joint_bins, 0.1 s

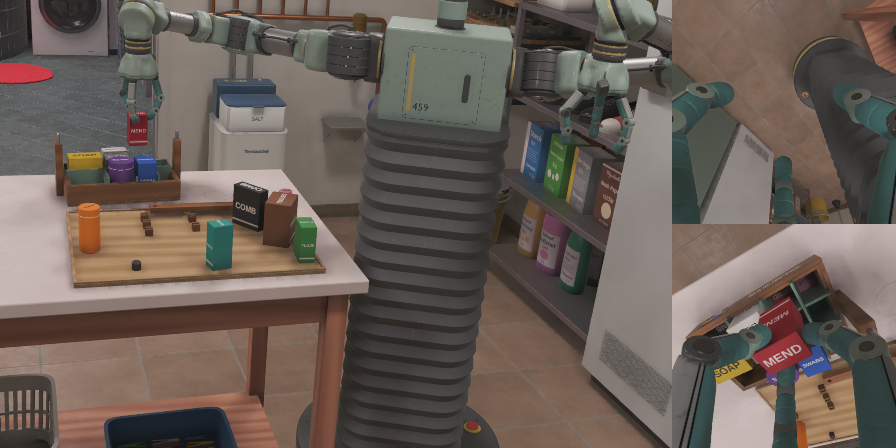R joints 97 131 -83 90 -139 128 33, 12 -715 1056, 0 1 -100, 50 86 1, 32, tips 0 -21 147, 22 13 147, -22 15 149. L joints 113 58 -80 119 -118 141 -58, 368 286 1215, 0 0 -100, 34 -94 0, 92, tips 0 53 146, 47 -27 147, -46 -27 147. Torso joints 434. Base. Camera 2045 -20 1648, -93 -9 -37, -13 99 8

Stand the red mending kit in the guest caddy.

128 128 128 128 128 128 128 32 128 128 128 128 128 128 128 128 128 128 128 128 128 128 128 128 164 128 128 128 128 128 128 128 128 128 128 128 128 128
